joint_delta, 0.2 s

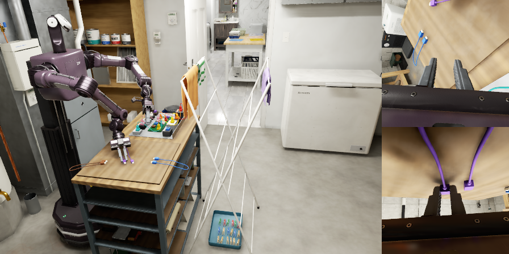R joints 87 8 -140 84 -75 -32 -127, 518 -240 32, 42 -59 -68, 81 58 0, 15. L joints 77 42 -98 92 -33 7 -7, 565 29 148, 23 -67 -71, -47 56 -68, 29. Torso joints 809. Base. Camera 1233 -1419 848, -23 87 -43, 97 24 -4

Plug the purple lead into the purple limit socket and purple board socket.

R532525502571494476528485 L480484517507500462569500 B500500500
